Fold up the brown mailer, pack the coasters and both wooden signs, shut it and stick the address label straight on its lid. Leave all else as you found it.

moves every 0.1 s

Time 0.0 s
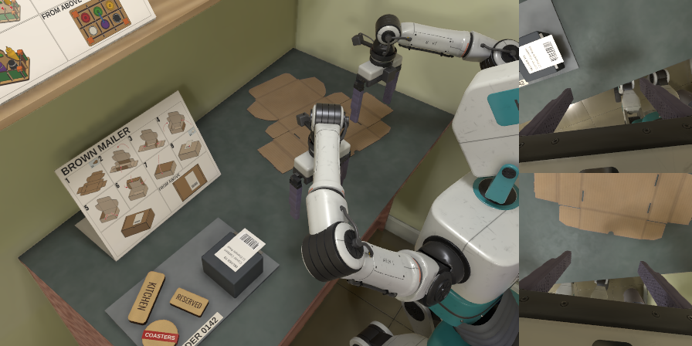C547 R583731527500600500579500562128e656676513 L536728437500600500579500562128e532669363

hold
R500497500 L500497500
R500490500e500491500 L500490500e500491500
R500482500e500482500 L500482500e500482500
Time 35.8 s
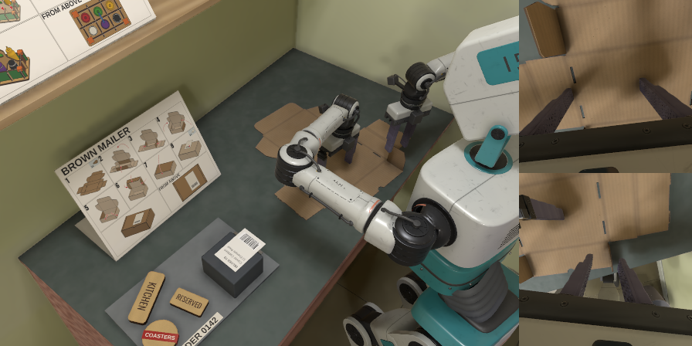C547 R607762521496600501591504540048e681678539 L560781512500600501573500568127e521706448

R498500503500519502500e503494497
R498500502500519502510
R498499502500518502500
R499500503500518502508
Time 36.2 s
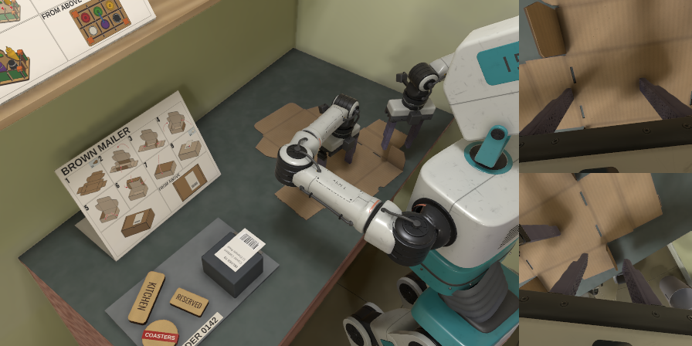C547 R607761521493600503599507513066e682676538 L560781512500600501573500568127e521706448

R499500503500518502500
R499500503500519502510
R499499503500519502500
R499500503499518502509e503494497
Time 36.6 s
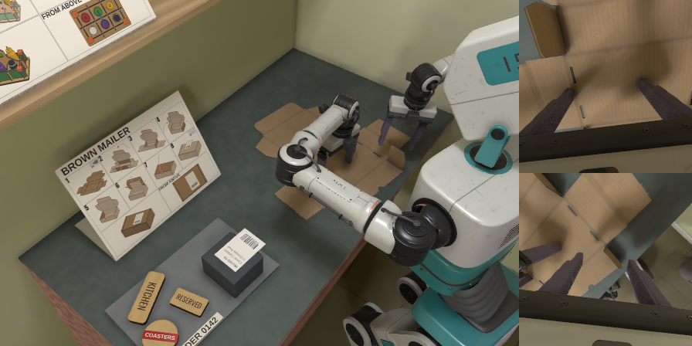C547 R607761522491599506598510484084e683675537 L560781512500600501573500568127e521706448

R499501502499518503500
R498501502500519502509
R499500503500519502500
R499501503500518502509
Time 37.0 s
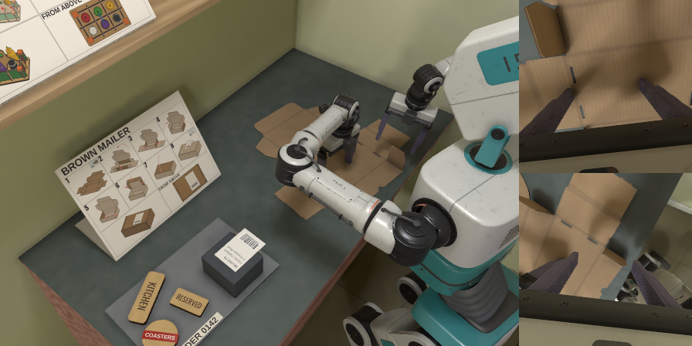C547 R607761523489599508591513460102e683672536 L560781512500600501573500568127e521706448

R499502503500518502500
R498503503500518502508
R499506503500518502500
R499511504500516502509e495497499
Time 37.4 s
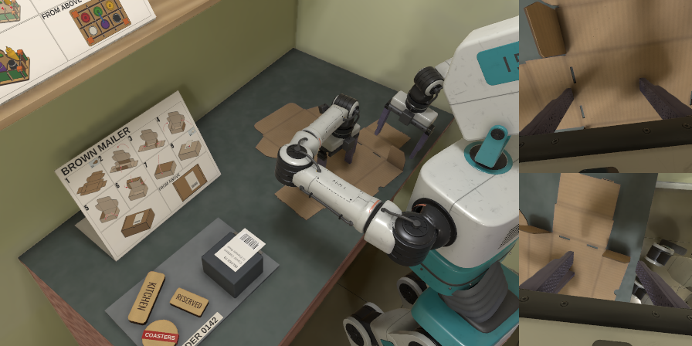C547 R606761524488599512575517436119e683671536 L560781512500600501573500568127e521706448

R497519505500510501500
R495523506
R493517508
R491505510
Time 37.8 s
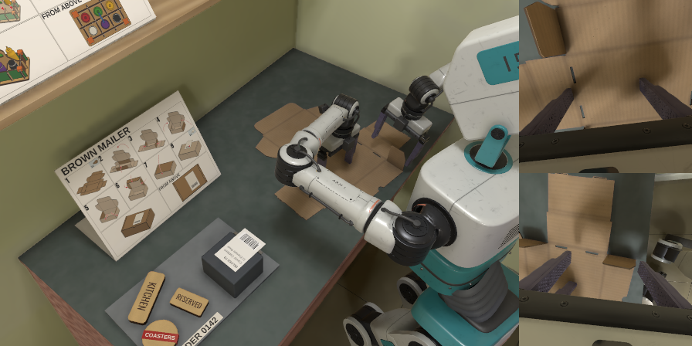C547 R605769526488598513567518428128e679673537 L560781512500600501573500568127e521706448

R489492512
R486484515
R482483520
R478487524
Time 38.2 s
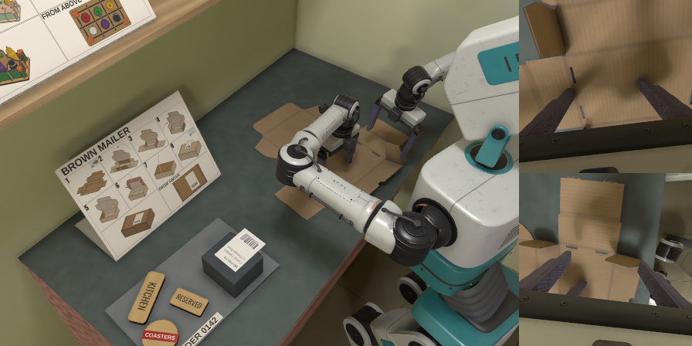C547 R601765530489599512567516427128e677673537 L560781512499600501573500569126e521706448

R476492526
R476498527e486502500
R476505527e484505501
R478510526e484508502 L499516498
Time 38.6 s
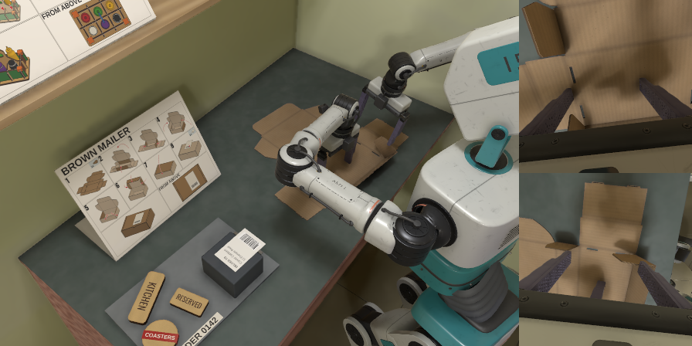C547 R591761540490599511567515427128e670674537 L560781512499600501573500569126e521706449

R482512522
R486510517
R491508512
R495503507501500501500
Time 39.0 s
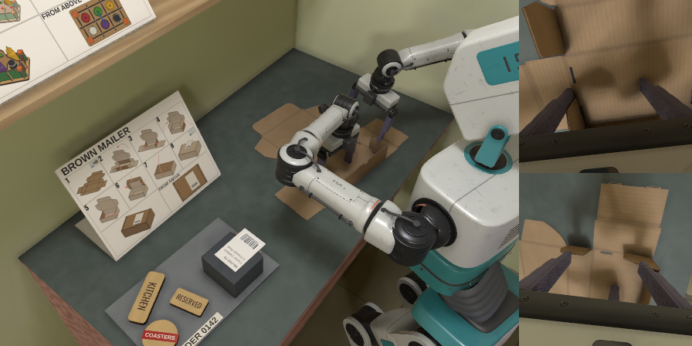C547 R585763547490599511567515427128e665677538 L560781512500600501573500569126e521706448

R494493510496500496500
R489486514491500491500
R485491515489499491500
R484501516491499492500
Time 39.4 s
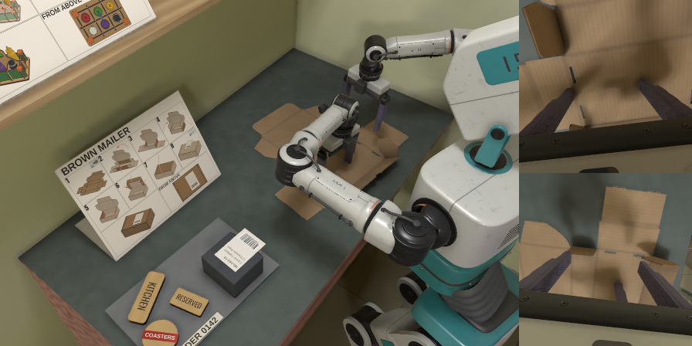C547 R582759551500600500568500426128e654681536 L560781512500600501573500569126e521706448

R485508518492500492500
R488518513493500494500
R493531507494500495500
R500527501497500497500
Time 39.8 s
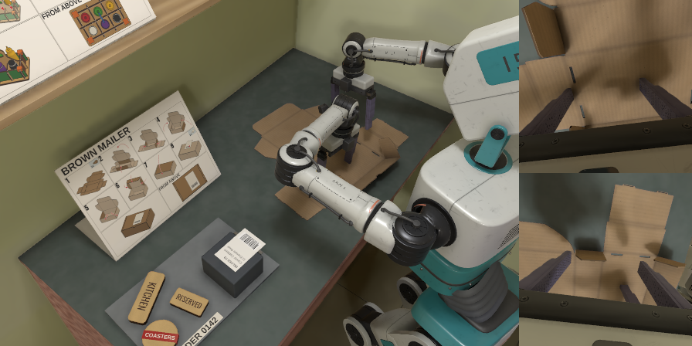C547 R577766556511599488567484428128e637694532 L560781512500600501573500569126e521706448

R504513496
R507499494
R508493492
R511490488499500499500
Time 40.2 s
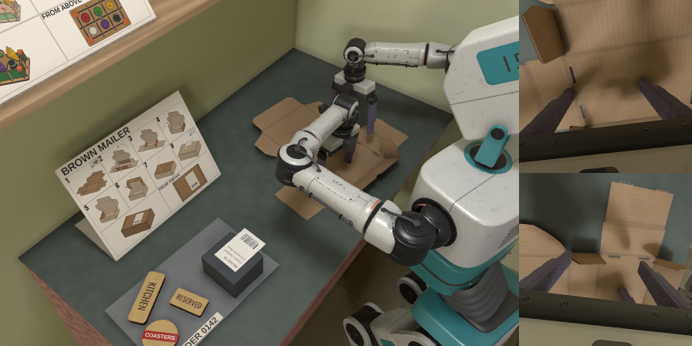C547 R579767553510599489567485428128e642692534 L560781512500600501573500569126e521706448

R513488485
R515489483
R517492481e518485503
R519495480497500497500
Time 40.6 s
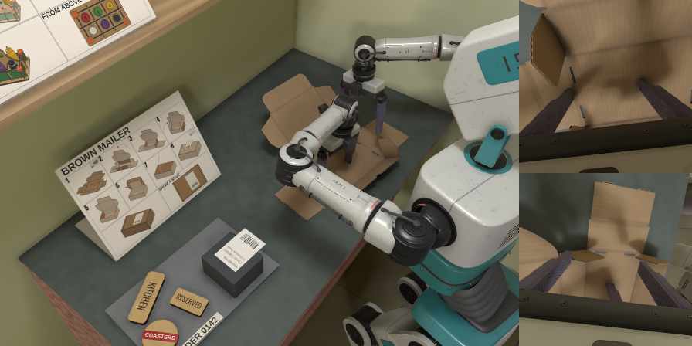C547 R585762547510599489567485427128e650685536 L560781512500600501573500569126e521706448

R519498479495500496500
R519503479
R518508480497500497500
R519512480498500498500
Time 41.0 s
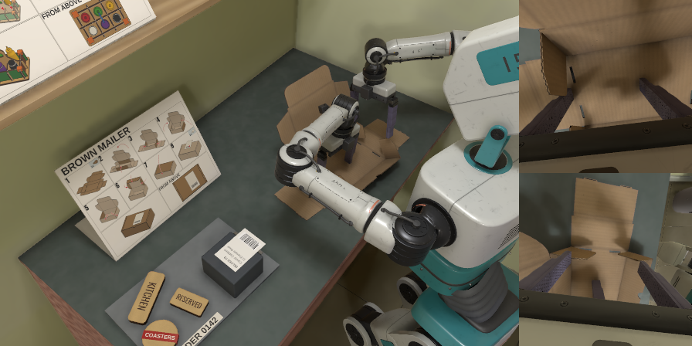C547 R591760541510599488567484427128e658681537 L560781512500600501573500568127e521706448

R519517481500500499500
R516520485502500501500
R512522490503500502500
R508519493500500499500
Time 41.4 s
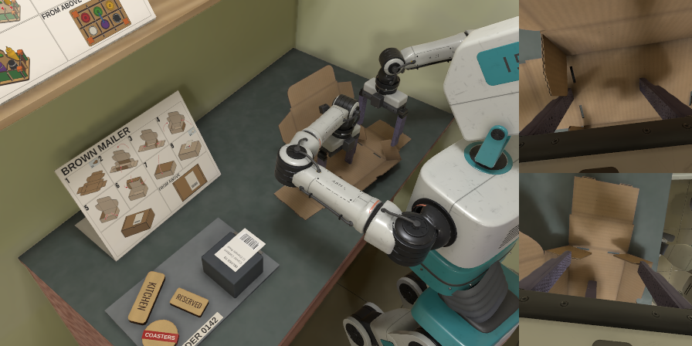C547 R596762535502600498568497426128e667678538 L560781512499600501573500568127e521706448

R501515500497500497493
R496513504496500496500
R496513504495500496487
R496514504
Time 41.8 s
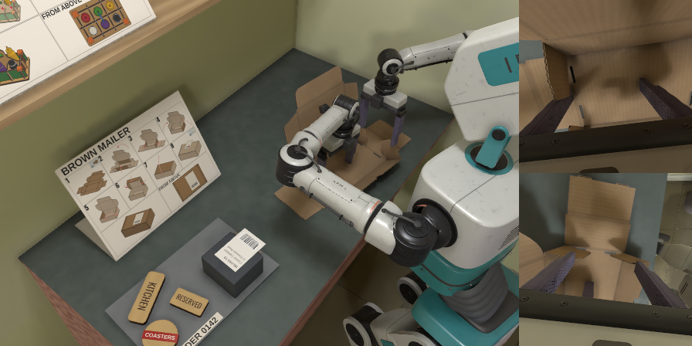C547 R595763536505600495567493426113e665679538 L560781512499600501573500568127e521706448

R496513503497500497494
R495514503e487505500
R494514503497499497493e489505500
R495515504497499498500e490508501
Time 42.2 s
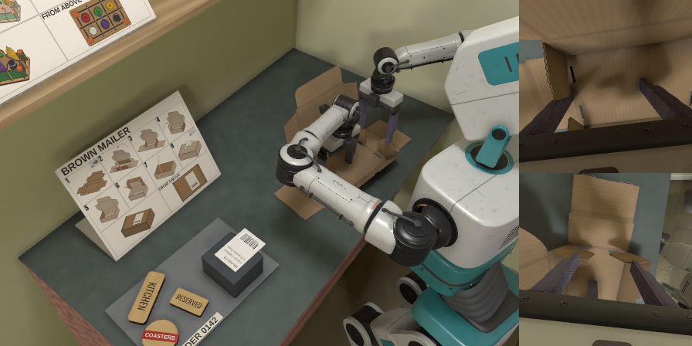C547 R593763537505600495567493426096e662679538 L560781512499600501573500568127e521706449

R495515504498499499491e492508501
R496517505499499499500
R496516505501500500489
R497518506502500501500
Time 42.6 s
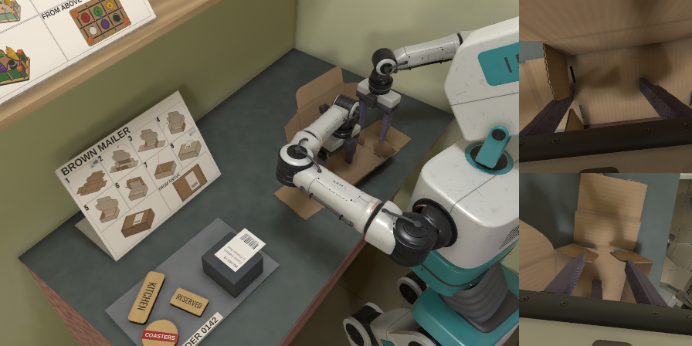C547 R590764538502600497568496427073e661679538 L560781512500600501573500568127e521706449

R498518506502500502490
R500520506501500501500
R500520506
R500521506
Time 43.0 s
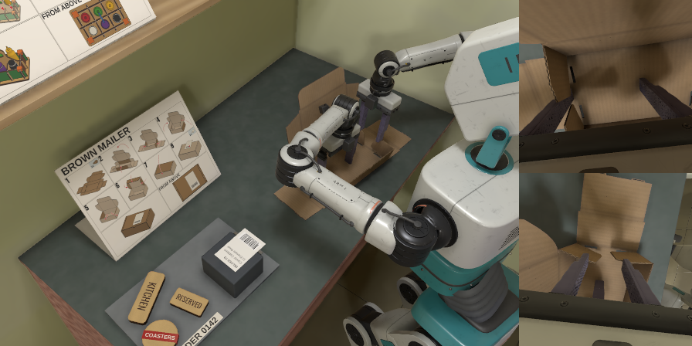C547 R590764538499600500568500427064e663679538 L560781512500600501573500568127e521706449

hold
hold
R500521506501500499495
hold
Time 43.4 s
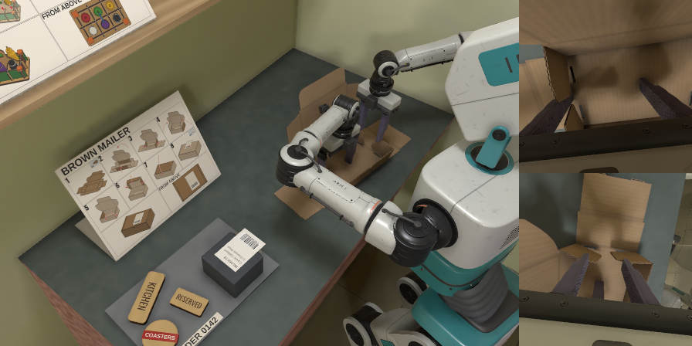C547 R590764538500600500568500427062e662679538 L560781512500600501573500568127e521706449

R500521506500500500500
R500520506
hold
hold
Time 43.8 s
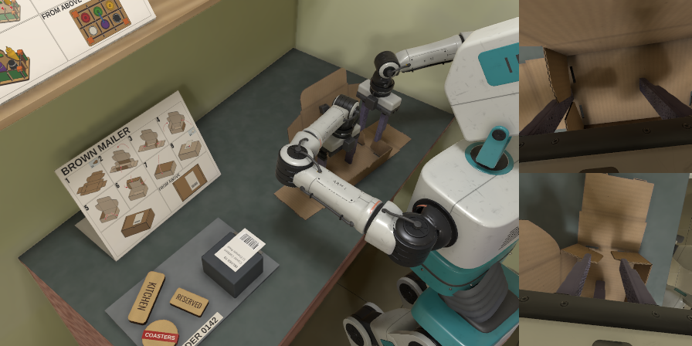C547 R589765539498600501568502427055e663679538 L560781512499600501573500568127e521706449

R502519503499500498495
hold
hold
R502517502
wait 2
R502517502499501498494 L498506499
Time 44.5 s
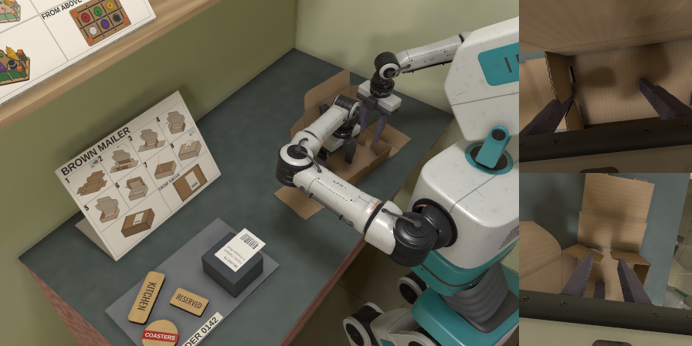C547 R590765539498600501568502427047e663679538 L560781512499600501573500568127e521706449

R502517501 L497494497
L489475490
L481459485500500500494
L476457480
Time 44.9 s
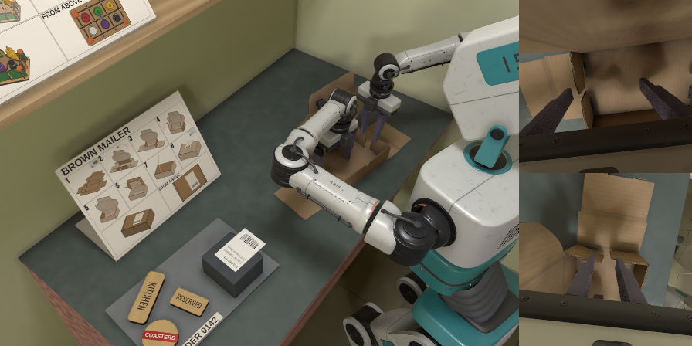C547 R590766539499600501568502427039e663679538 L556771508499600500573500568128e518701443

L472464477500500499462
L468480473
L465497470499500500460
L464506469499501500460
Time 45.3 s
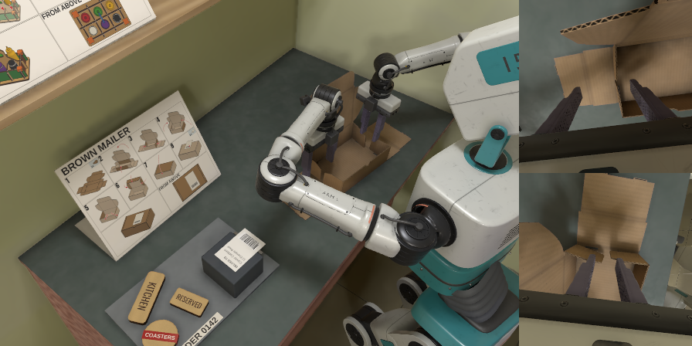C547 R590766538499600501568502427039e663679538 L542761496500600501573499568085e509697428

L464510469499501500460e485504459
L464517469499501500463
L465524470499500500460
L466531471499500500473
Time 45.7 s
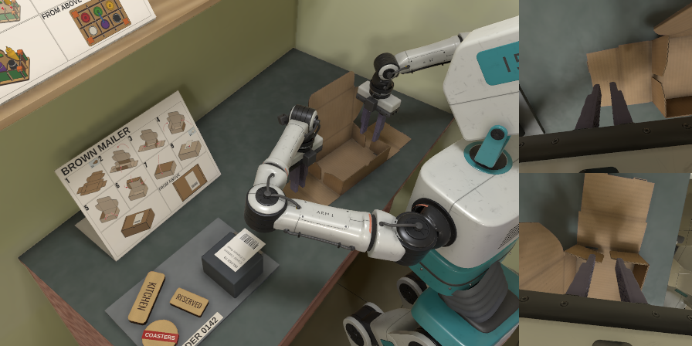C547 R590766538499600501568502427039e663679538 L527768481500600501574499567007e504701409

L470532475
L482522485
hold
L499501501
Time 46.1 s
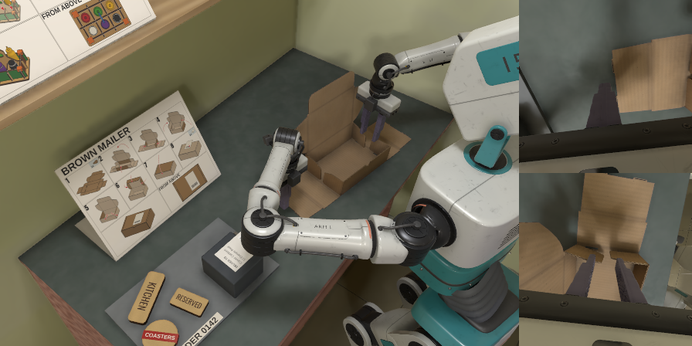C547 R590766538499600501568502427039e663679538 L519777474500600501574499567000e502705400

hold
R502514502499500499510 L500503502
L501511503
L503519504
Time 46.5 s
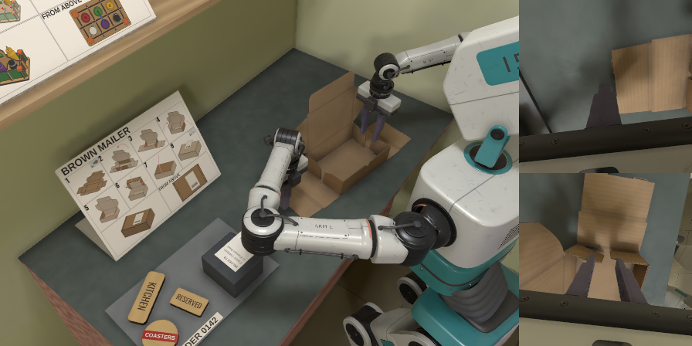C547 R589766538498600501568502427039e663679538 L519777474500600501574499567000e502706401

L506516506
L507506508
L504496506
L502490504
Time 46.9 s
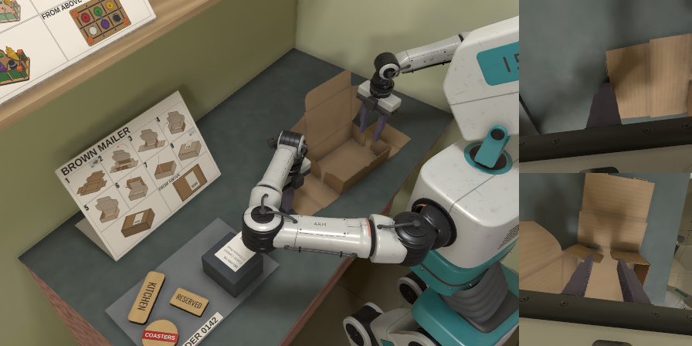C547 R589765539498600501568502427046e663679538 L521781476500600500574500567000e503707404

L503485505
L505482507e501490505
L508480510e502488509
L512480513
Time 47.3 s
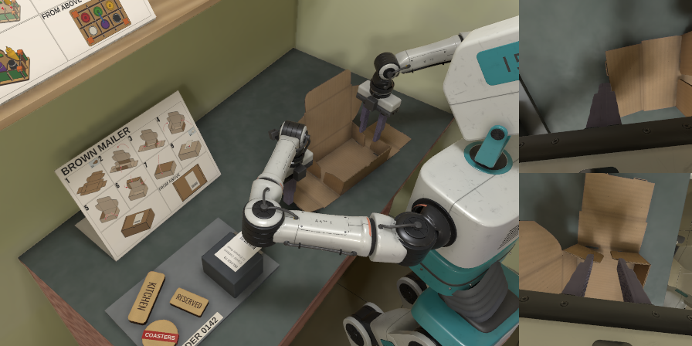C547 R589765539498600502568502427046e663679538 L522773477499600500574501567000e503703405

L515482516
L518485518
L519495520
L519504519
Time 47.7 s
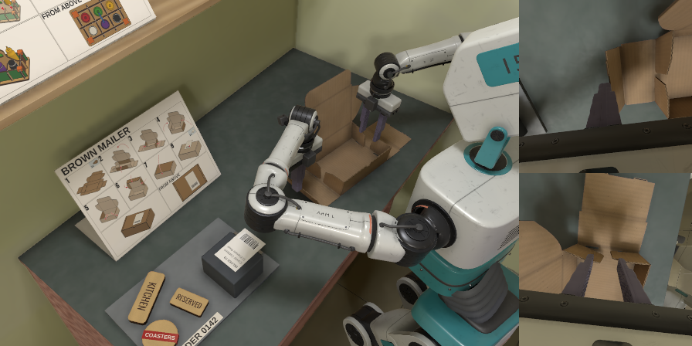C547 R589765539498600501568502427046e663679538 L529766483499600500574501567000e504700413

L519504519
L517497518
L517486518
L518481519501500499500
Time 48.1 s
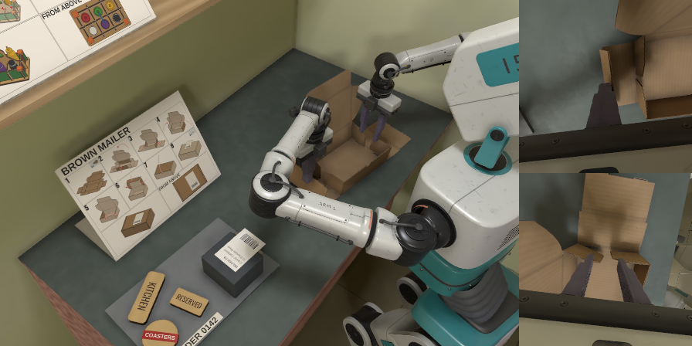C547 R589766539498600501568502427046e663679538 L537764490500600500574500567000e507699422

L521483521503500496500
L524487524506500494500
L525494525507500493500
L525500524507500492500
